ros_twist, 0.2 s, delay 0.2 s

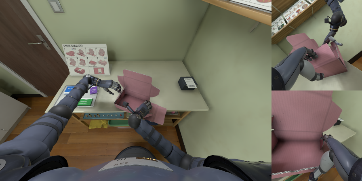R 441 -24 824, 38 22 -90, 64 -76 9, 96, tips 15 -37 105, 21 129 107, 4 130 108, -12 131 104, -31 125 84. L 550 155 881, -11 -58 -81, 14 79 -59, 61, tips 15 -8 125, 21 -84 126, 4 -85 125, -12 -85 122, -27 -86 109. Base. Head 0 52. Camera 125 0 1450, 62 0 -79, 0 -100 0

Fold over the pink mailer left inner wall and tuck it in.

right_twist: {linear: {x: 0.000, y: 0.000, z: 0.000}, angular: {x: 0.00, y: 0.00, z: 0.00}}
right_gripper: {position: 0.096}
right_thumb: {thumb_x: 0.000, thumb_y: 0.005, thumb_z: 0.005}
right_index: {index_x: 0.000, index_y: 0.000, index_z: 0.000}
right_middle: {middle_x: 0.000, middle_y: 0.000, middle_z: 0.000}
right_ring: {ring_x: 0.000, ring_y: 0.000, ring_z: 0.000}
right_little: {little_x: 0.000, little_y: 0.000, little_z: 0.000}
left_twist: {linear: {x: -0.020, y: -0.066, z: -0.037}, angular: {x: 0.29, y: -0.10, z: -0.35}}
left_gripper: {position: 0.057}
left_thumb: {thumb_x: 0.000, thumb_y: 0.008, thumb_z: -0.005}
left_index: {index_x: 0.000, index_y: 0.000, index_z: 0.000}
left_middle: {middle_x: 0.000, middle_y: 0.000, middle_z: 0.000}
left_ring: {ring_x: 0.000, ring_y: 0.000, ring_z: 0.000}
left_little: {little_x: 0.000, little_y: 0.000, little_z: 0.000}
cmd_vel: {linear: {x: 0.000, y: 0.000}, angular: {z: 0.00}}
head: {pan: 0.00, tilt: 0.00}
